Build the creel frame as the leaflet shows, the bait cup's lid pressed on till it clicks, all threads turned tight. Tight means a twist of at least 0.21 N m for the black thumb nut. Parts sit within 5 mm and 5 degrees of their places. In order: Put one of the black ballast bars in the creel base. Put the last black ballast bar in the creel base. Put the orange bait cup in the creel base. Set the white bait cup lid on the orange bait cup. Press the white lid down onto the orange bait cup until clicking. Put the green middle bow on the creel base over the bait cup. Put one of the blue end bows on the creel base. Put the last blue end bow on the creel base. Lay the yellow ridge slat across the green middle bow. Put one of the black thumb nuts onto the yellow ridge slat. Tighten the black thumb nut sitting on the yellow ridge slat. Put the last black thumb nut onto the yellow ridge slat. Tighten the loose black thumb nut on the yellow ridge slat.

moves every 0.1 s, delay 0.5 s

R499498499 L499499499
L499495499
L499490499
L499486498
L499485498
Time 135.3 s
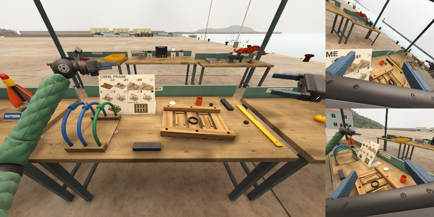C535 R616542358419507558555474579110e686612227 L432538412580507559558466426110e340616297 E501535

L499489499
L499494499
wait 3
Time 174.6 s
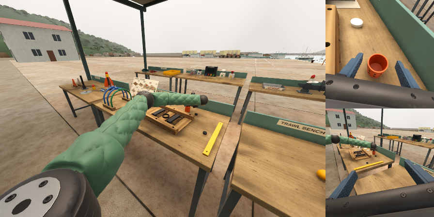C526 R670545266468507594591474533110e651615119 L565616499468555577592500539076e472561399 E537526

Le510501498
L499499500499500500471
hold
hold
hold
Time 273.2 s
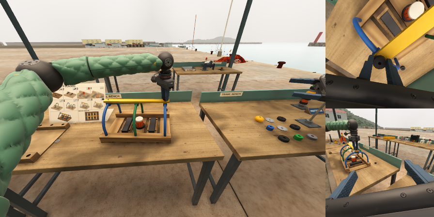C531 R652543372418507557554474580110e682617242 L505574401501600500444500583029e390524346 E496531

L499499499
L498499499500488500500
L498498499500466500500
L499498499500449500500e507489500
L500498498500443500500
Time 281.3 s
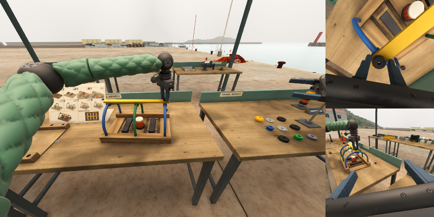C531 R652544372418507557554474580110e682617242 L505575401501600500445500583038e390526347 E496531

L499498499500443500500
L499499499500443500500e507489499
L499499499500443499500
L499498498500444499500
L499498499500444500500e508487499
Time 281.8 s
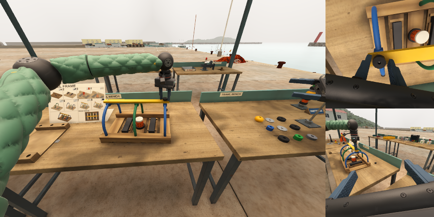C531 R652543372418507557554474580110e682617242 L505575401501600500404500528038e391521345 E496531

L499498499500443500500
L499498499500443500500e510485498
L499498499500443500500
L499498499500443499500e511485498
L499498499500443499500
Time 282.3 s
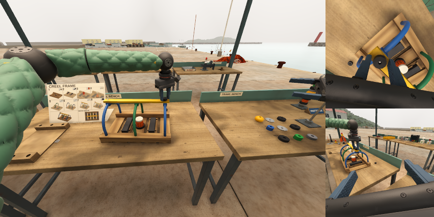C531 R652543372418507557554474580110e682617242 L505574401501600500425501434038e391514343 E496531

L499498498500443500500
L499498498500444500500e514483497
L500499499500443500500
L499498499500443500500
L499498499500443500500e515482496
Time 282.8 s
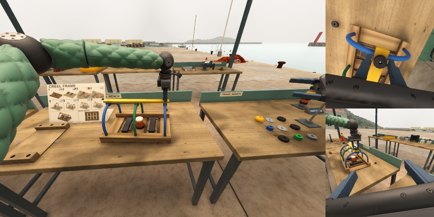C531 R652543372418507557554474580110e682617242 L505574401500600500516500401038e394505341 E496531

L498498499500444500500
L499498499500444500500
L499498499500442500500e519480494
L499498499500443500500
L499498498500444500500
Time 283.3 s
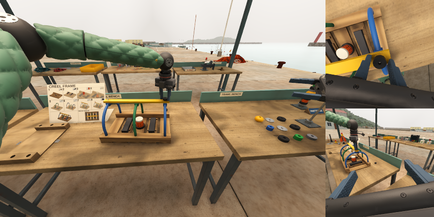C531 R652543372418507557554474580110e682617242 L506574401500600500592500461038e397495337 E496531

L499498498500447500500e523480493
L499498499500466500500
L499498499501486500500
hold
L498498499500500500461
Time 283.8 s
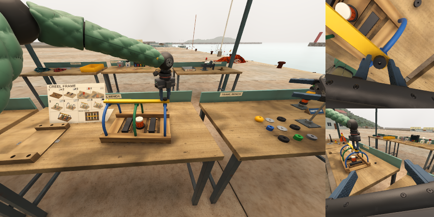C531 R652544372418507557554474580110e682617242 L505574401500600500582500557038e404483332 E496531

L499498499
hold
hold
L499499499500504499500
L499499499500523499500
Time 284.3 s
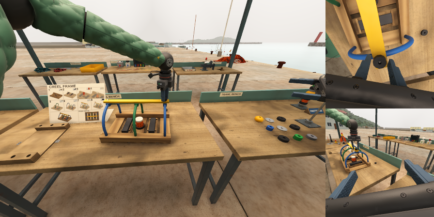C531 R652544372418507557554474580110e682617242 L505574401500600501544499590038e408476329 E496531

L499499499500544500500
L499499499500555500500
L499499499501558500500e490529516
L499499498501559500500
L500499498500557500500
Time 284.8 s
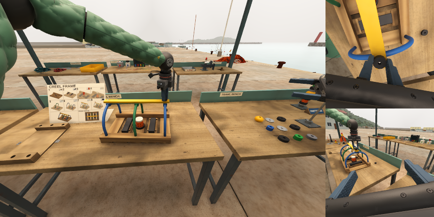C531 R652544372418507557554474580110e682617242 L505574401500600500546500589029e408476329 E496531

L499499498500557500500e495527514
L499499499500558500500
L499499499500558500500
L499499499500558500500e499524512
L498499499500558500500
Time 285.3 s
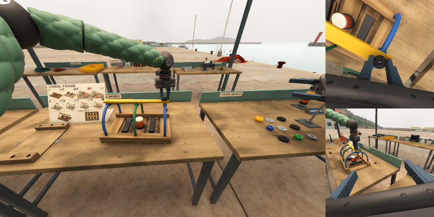C531 R652544372418507557554474580110e682617242 L505574401500600501598500519029e400488334 E496531

L498499498500559501500
L499499499501557501500e502522510
L499499499501558501500
L499499499501557500500e502520509
L499499499501558500500
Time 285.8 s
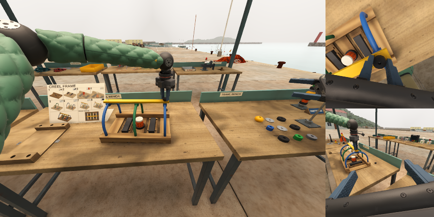C531 R652544372418507557554474580110e682617242 L506574401501600500568500427029e395500339 E496531

L499499499501558500500
L499499500501558500500e503519508
L499500500500557500500
L498500500500559500500e504517507
L498500500501559500500
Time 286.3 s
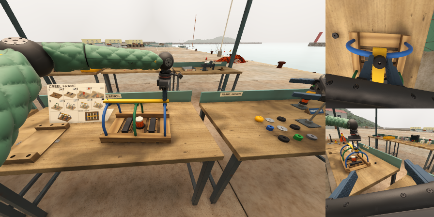C531 R652543372418507557554474580110e682617242 L505574401500600500472500404029e392509342 E496531

L499500500501555500500
L499500499500535500500
L499500498500515500500
hold
hold
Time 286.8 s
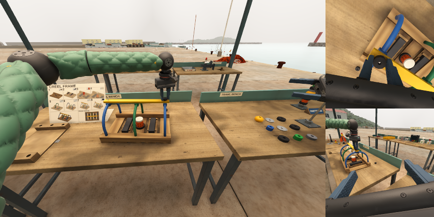C531 R652544372418507557554474580110e682617242 L506574401500600500404500473029e391518345 E496531

L498499499500501500514
hold
hold
hold
hold
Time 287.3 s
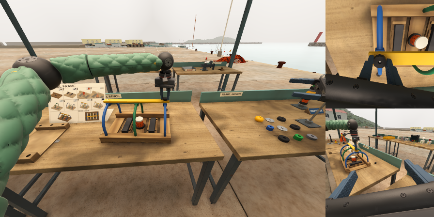C531 R652543372418507557554474580110e682617242 L506574401501600501403500525028e390522346 E496531

hold
hold
hold
R499495499 L499496499e506496502
R499491499e501491502 L499491499e506492502
R499485498e501485502 L499485498e506488503
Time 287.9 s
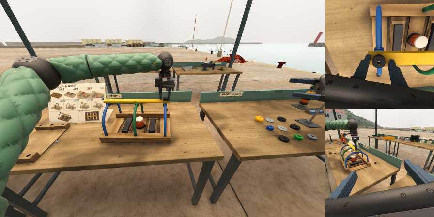C531 R652543372418507557554474580110e682617242 L505574401501600500403500526042e390522345 E496531

R498480498e500481502 L499481498e506486504
R498475498e501476503 L499476499e506482504
R499472499e502474503 L499473499e507480503
R499472499e502474503 L499472499e507480503
R499475499e501475503 L499475499e506481503
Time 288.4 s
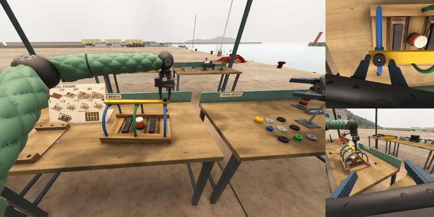C531 R652543372418507557554474580110e682617242 L505574401500600500403500526042e390521345 E496531

R499477498e500477502 L499478499e506482504
R499475499e501475502 L499476499e506480503
R499476499e501476502 L499476498e506481503
R499478498e500478502 L499478498e506482503
R499477498e500478502 L499478499e506482504
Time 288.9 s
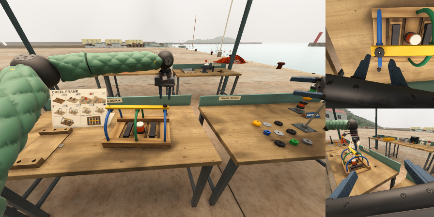C531 R652542371418507557554474580110e683617242 L505572401500600500403500526042e390521345 E496531

R499475498e501475503 L499476499e507481504
R498474499e501474503 L499475499e507480503
R498477498e501476502 L499477498e506481504
R499476498e501476502 L499477499e506481504
R499477498e501477502 L499477498e507482504
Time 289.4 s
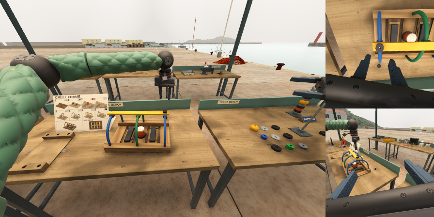C531 R652542371418507557554474580110e683617242 L505573400501600500403500526042e390521345 E496531

R499476499e501476503 L499477499e507482504
R499476499e501476503 L499476499e507481504
R499477499e501476503 L498477499e506481504
R498477498e501477502 L498478498e506482504
R498477498e501476502 L499478498e507482504
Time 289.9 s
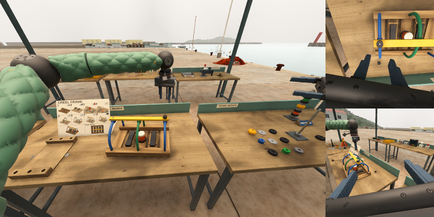C531 R652542371418507557554474580110e683617242 L505573400501600500403500525042e390521345 E496531

R499476498e501476503 L499477498e507481504
R499479498e500478502 L499479499e507482504
R499483498e499481501 L499483499e507485505
R498489499e500486502 L499489499e507491505
R498494499
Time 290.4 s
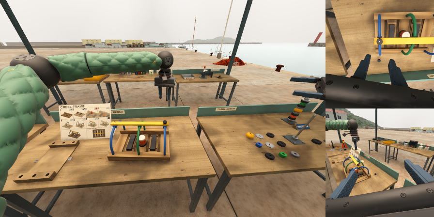C531 R652542371418507557554474580110e683617242 L505573400500600500403500525042e390521345 E496531

L499498498
hold
R499497498
hold
L499499499500499500500
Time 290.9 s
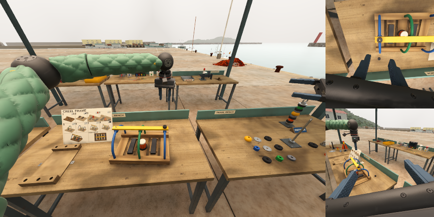C531 R652544371418507557554474580110e682618242 L505575400500600500403500525042e390521345 E496531

L499508505500495500500
L499519512500491500500
L500531520500486500500
L501538526500482500500
L500543527500480500500
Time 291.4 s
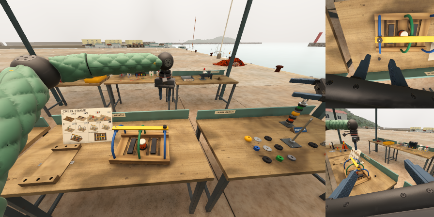C531 R652543371418507557554474580110e682617241 L505574400500600500403500525042e390521345 E496531

L501543527501480500510e520523512
L500544527501480500500e522523512
L501543527501479500500
L500544527501479500500
L500543528501480500500
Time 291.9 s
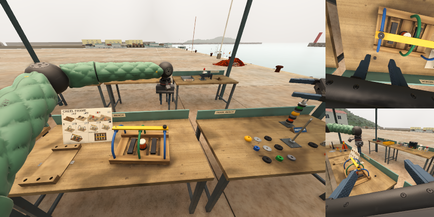C531 R652543371418507557554474580110e682617241 L506589410500600500400500503042e393527348 E496531

L500544528500480500500
L501543527500480499500
L501543527501480499500
L501544528501479500500
L501543528501480500500
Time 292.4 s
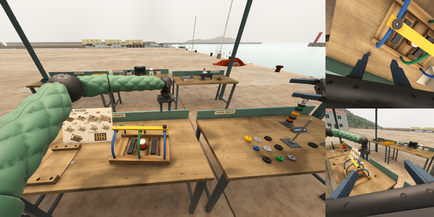C531 R652543371418507557554474580110e682617241 L506612424500600500406500467052e401538352 E496531

L501544528501480500500e540531507
L501547527501480500500
L501548526501481500500
L500551523501482500500
L500550521501484500500
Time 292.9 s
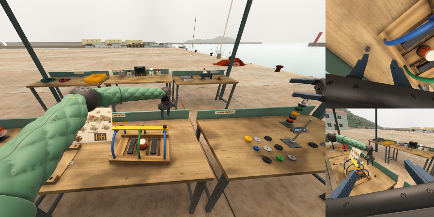C531 R652543371418507557554474580110e682617241 L507636439500600499424500435052e412553356 E496531

L500542516501488500500
L500528510501492500500
L499514505
L499504501
hold
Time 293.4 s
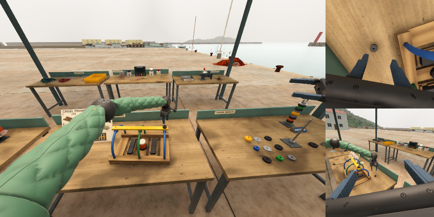C531 R652544371418507557554474580110e682617241 L508662453500600500450500414052e428568358 E496531

L499498498500500500500
L499498498
L500499498
L500506498
L499515498
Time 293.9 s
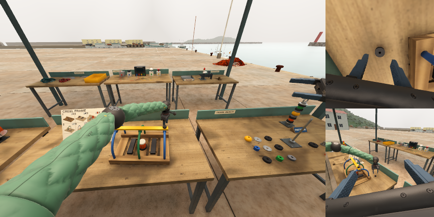C531 R652543371418507557554474580110e682617241 L508673457500600500458500409052e437578357 E496531

L499523498
L499526499
L499520499
L499514498
L499506498
L499503497
